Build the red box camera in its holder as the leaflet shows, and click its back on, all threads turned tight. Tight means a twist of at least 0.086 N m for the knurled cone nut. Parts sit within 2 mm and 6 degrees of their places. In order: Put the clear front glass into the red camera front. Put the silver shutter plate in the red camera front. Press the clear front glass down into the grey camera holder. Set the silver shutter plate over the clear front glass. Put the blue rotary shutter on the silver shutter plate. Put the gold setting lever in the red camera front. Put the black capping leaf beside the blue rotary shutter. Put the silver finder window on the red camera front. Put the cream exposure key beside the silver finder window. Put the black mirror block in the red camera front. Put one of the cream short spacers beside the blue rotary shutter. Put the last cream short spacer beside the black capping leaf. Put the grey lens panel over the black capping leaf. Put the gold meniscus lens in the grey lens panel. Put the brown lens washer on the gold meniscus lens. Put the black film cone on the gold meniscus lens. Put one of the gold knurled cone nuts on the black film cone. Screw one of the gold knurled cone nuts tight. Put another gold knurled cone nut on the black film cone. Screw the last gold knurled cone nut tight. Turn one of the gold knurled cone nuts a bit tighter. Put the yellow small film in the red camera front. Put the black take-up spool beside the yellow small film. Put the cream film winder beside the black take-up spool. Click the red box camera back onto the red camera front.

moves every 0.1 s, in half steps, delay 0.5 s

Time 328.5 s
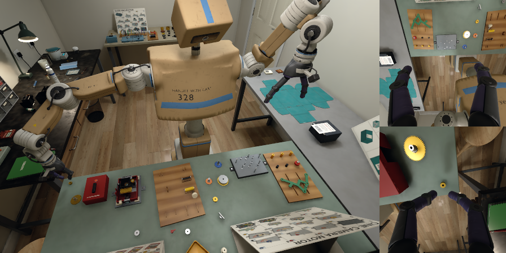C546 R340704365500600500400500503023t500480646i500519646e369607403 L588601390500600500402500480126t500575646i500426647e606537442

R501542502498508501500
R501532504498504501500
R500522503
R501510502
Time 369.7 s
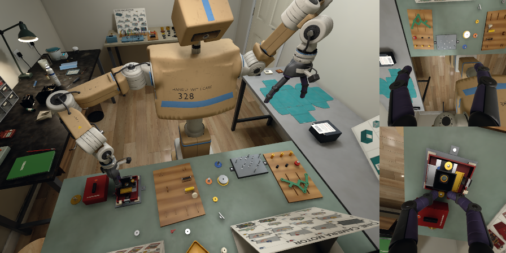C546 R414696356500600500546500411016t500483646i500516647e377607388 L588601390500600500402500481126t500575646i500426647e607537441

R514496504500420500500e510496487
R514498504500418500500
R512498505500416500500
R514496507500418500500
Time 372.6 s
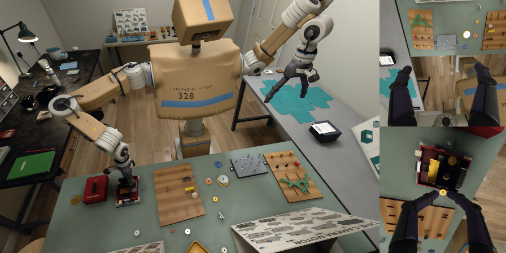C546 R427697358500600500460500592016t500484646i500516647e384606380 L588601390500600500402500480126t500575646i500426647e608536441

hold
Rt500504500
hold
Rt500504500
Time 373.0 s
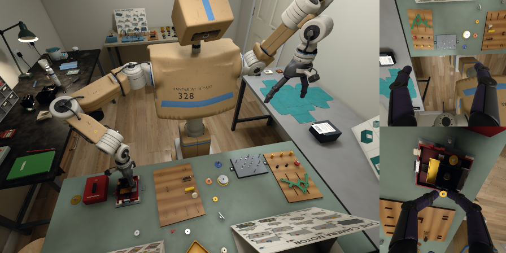C546 R427699358500600500460500592016t500484646i500516647e384607379 L588601390500600500402500480126t500575646i500426647e608536441

Rt500505500
Rt500506497i500489496
Rt500518490i500471485
Rt500528482i500457471
Rt500525485i500461475
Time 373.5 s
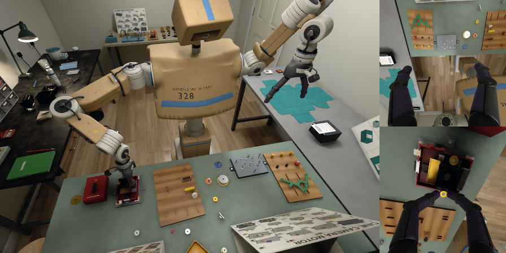C546 R427700358500600500460500592013t500487646i500516647e384607379 L588601390500600500402500480126t500575646i500426647e608536441

hold
Rt500522486i500464476
Rt500523485i500463474
Ri500462473
Rt500524484i500462472
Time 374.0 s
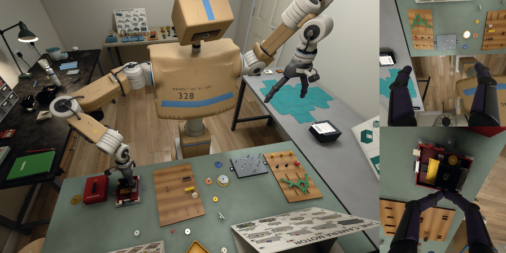C546 R427699358500600500460500592000t500494643i500510644e384607379 L588601390500600500402500480126t500575646i500426647e608536441

Rt500525483i500461471
hold
R503500500500504500500
R503500500500514500500
R501500502499526498500
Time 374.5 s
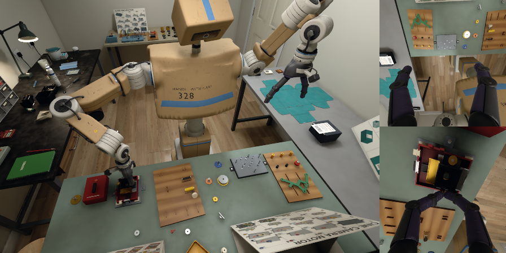C546 R427699358500600500460500592000t500493643i500510644e384607379 L588601390500600500402500480126t500575646i500426647e608536441

R501500502499538498500
R503500500500544500500
R503500500500536500500
R503500500500526500500
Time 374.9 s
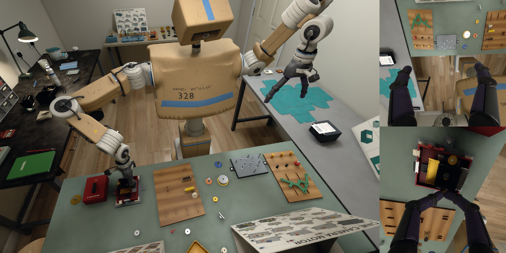C546 R427699358499600500462499592000t500493643i500510644e385607379 L588601390500600500402500480126t500575646i500426647e608536441

hold
hold
R503500500497512500500
R503500500497522500500
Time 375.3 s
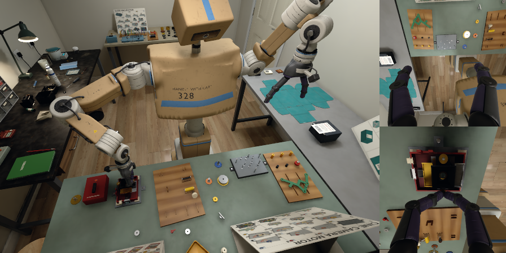C546 R427699358500600501487499599000t500493643i500510644e384607379 L588601390500600500402500480126t500575646i500426647e608536441

R503500500499526498500
R503500500500524500500
R503500500500514500500
hold
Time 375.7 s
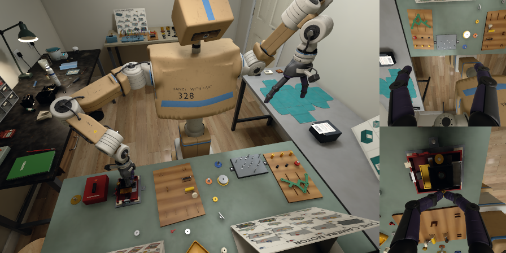C546 R427699358500600501495499600000t500493643i500510644e384607379 L588601390500600500402500480126t500575646i500426647e608536441

hold
R503500500499516498500
R503500500499532498500
R503500500498536501500e503496495
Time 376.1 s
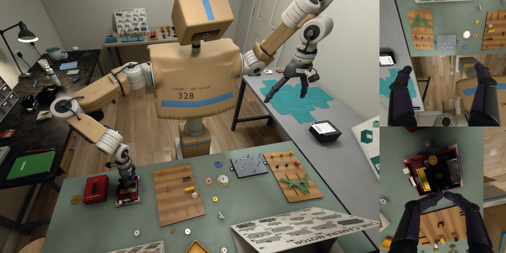C546 R427699358500600500511500599000t500493643i500510644e384608379 L588601390500600500402500480126t500575646i500426647e608536441

R503500500498534501500
R503500500500522500500
hold
hold
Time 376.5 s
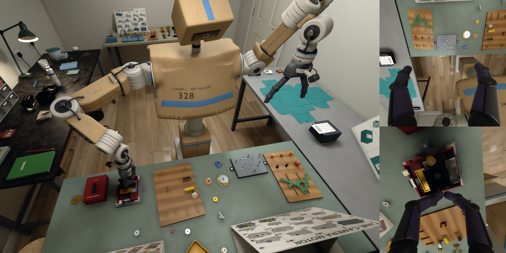C546 R427699358500600500519500598000t500493643i500510644e384608380 L588601390500600500402500480126t500575646i500426647e608536441

Rt500525484i500461472
Rt500518489i500469481
Rt500503498i500488495
Rt500492503i500504502
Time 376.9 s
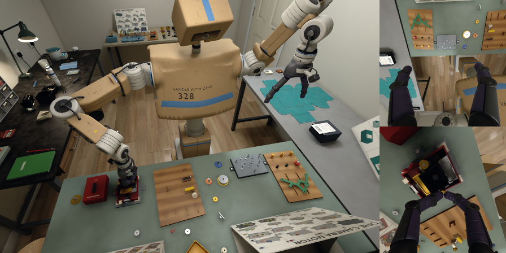C546 R427699358500600501537499593000t500493643i500510644e384607379 L588601390500600500402500480126t500575646i500426647e607537441

Rt500490503i500506502
Rt500489504i500508503
Rt500489504i500508503
Rt500491502
Rt500492502i500500499
Rt500492502i500498499
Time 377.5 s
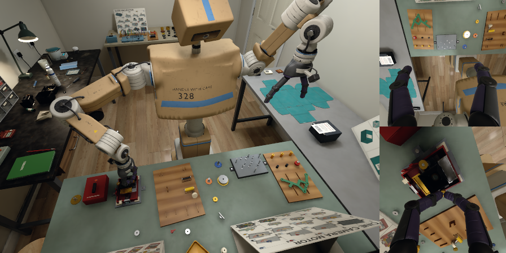C546 R427699358500600501537499593001t500492643i500510645e384607379 L588601390500600500402500480126t500575646i500426647e607537441

hold
R496498501t500489502i500502500
R496490501
R496478501t500489502
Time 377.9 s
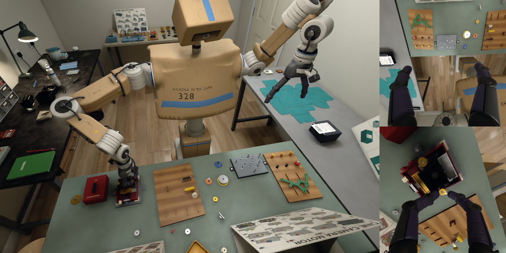C546 R428699358500600500538500593017t500485646i500518648e385607379 L588601390500600500402500480126t500575646i500426647e607537441

R496468501t500491501
R497462503t500495501e497474500
R501472502t500505499e500476497
Rt500507499e503486495
hold
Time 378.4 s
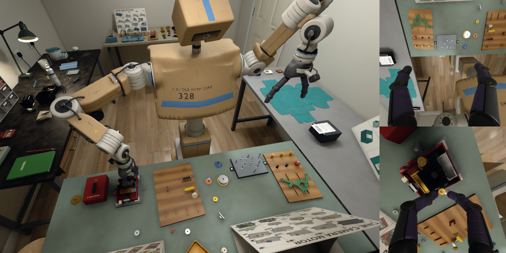C546 R428699358500600500538500593020t500481646i500518647e384607379 L588601390500600500402500480126t500575646i500426647e607537441

Rt500503499
R504498502500502500500t500495500i500506500
R523498502500508500500t500483500i500518500
R547500500500516500500e538488464
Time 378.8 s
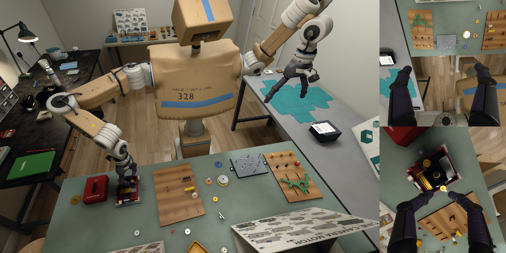C546 R427693358500600500538500593028t500474647i500519647e384603380 L588601390500600500402500480126t500575646i500426647e607537442

R576500497500528500500e564480445
R599500494498538501500e583488437
R610502495498542501500e598502437
R617502497499544498500e605506445 Le499498498
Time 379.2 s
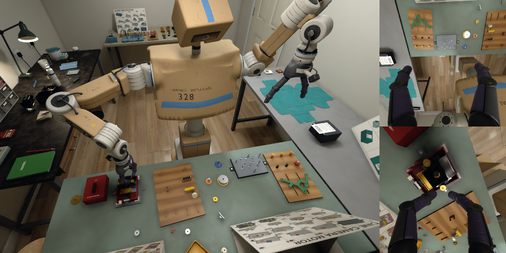C546 R427693358500600500538500592024t500479646i500520647e384602379 L588601390500600500402500480126t500575646i500426647e607537442

R617502497500544497500e612496454
R620504495499546498500e617498463
R614504494500544500500e610508477
R614504497500544500500
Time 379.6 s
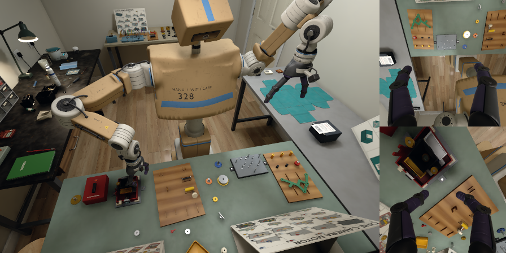C546 R442693357500600500555500584057t500463646i500536647e396600369 L588601390500600500402500480126t500575646i500426647e607537442

R613512495499544498500
R601522497499540498500
R576522497499530498500
R548516499499518498500
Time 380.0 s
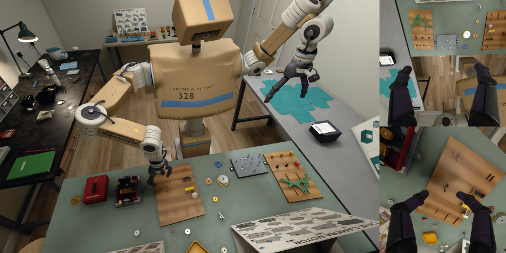C546 R467695355500600500579500561057t500463646i500537647e420600359 L588601390500600500402500481126t500575646i500426647e607536442

R523508499497510497500
R506502501
hold
hold
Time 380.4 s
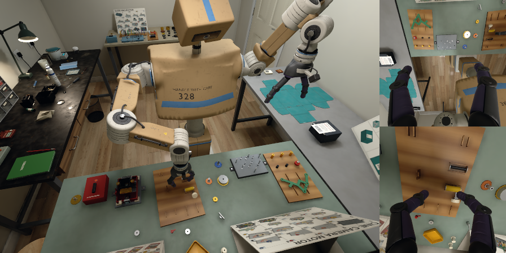C546 R490698354499600501594500534057t500463646i500537647e443605357 L589601390500600500402500481126t500575646i500426647e607537442

hold
hold
R496498501
R493498501
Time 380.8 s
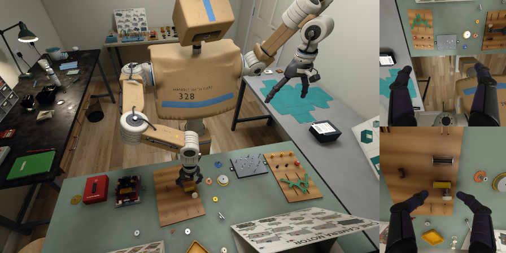C546 R497700354500600500597500525057t500463646i500537647e449608358 L589601390500600500402500480126t500575646i500426647e607537442

hold
hold
hold
R498516504
R497536505
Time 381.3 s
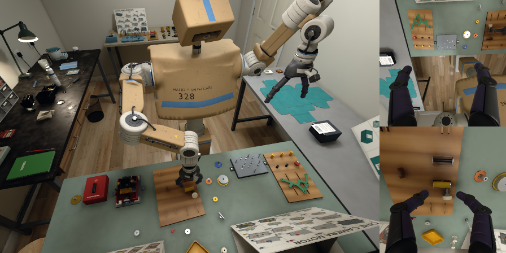C546 R497700353500600500597500525057t500463646i500537647e449608358 L589601390500600500402500480126t500575646i500426647e607537442

R497544505
R497542503498498501500
R497532503
R498522504500500500500
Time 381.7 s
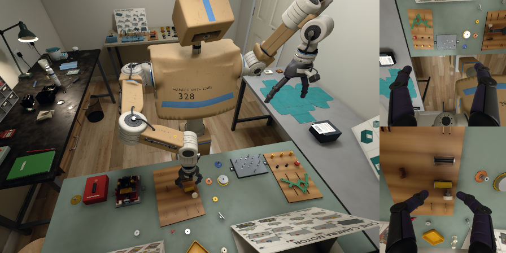C546 R496700353501600500597499525057t500463646i500537647e448608358 L589601390500600500402500480126t500575646i500426647e607537442

R498512504
hold
hold
hold
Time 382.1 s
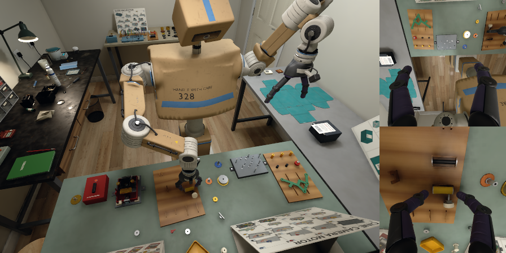C546 R496709354500600500597500526057t500463646i500537647e450613359 L589601390500600500402500480126t500575646i500426647e607537442

Rt500505500i500495500
hold
Rt500505500i500495500
Rt500505500i500495500
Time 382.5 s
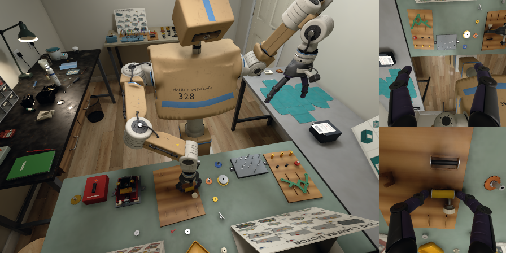C546 R496713354500600500597500526057t500463646i500537647e451616360 L589601390500600500402500480126t500575646i500426647e607537442

Rt500506500i500495500
Rt500502500i500499500
Rt500505498i500492498
Rt500510497i500484496
Rt500514496i500478494
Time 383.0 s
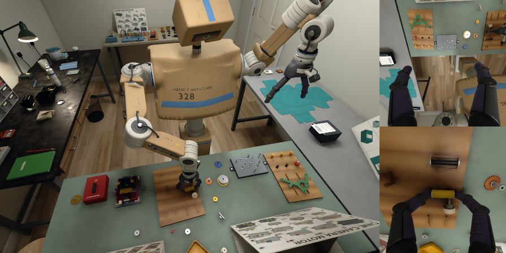C546 R496713354500600500597500526048t500468646i500532647e451616360 L589601390500600500402500480126t500575646i500426647e607537442

Ri500479494
Rt500514496i500479494
hold
hold
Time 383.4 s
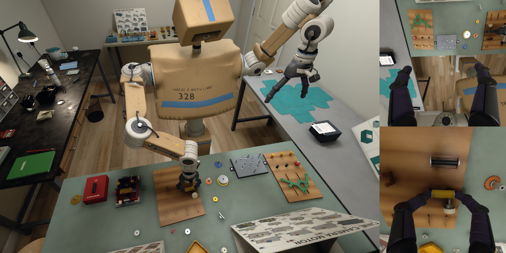C546 R496712354500600500597500526044t500470646i500531647e451616360 L589601390500600500402500480126t500575646i500426647e607537442

R498492501
R498486501
R498474501
R497464503e501474494
R497462503
R497466503
R498480501
hold
